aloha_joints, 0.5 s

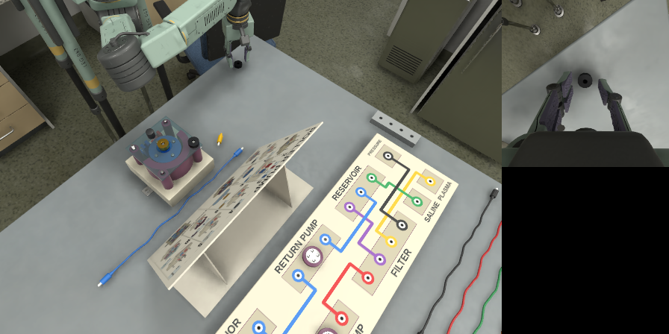R joints 33 110 -74 127 -65 90 127, 515 208 38, 0 0 -100, 51 86 0, 45. Torso joints 601. Base. Camera 1075 -373 783, -30 37 -88, 74 67 3
[0.576, 1.912, -1.298, 2.217, -1.136, 1.568, 2.219, 0.37, 0.601, 0.000, 0.000, 0.000]

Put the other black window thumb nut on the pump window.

[0.574, 1.893, -1.336, 2.237, -1.174, 1.544, 2.229, 0.37, 0.602, 0.000, 0.000, 0.000]
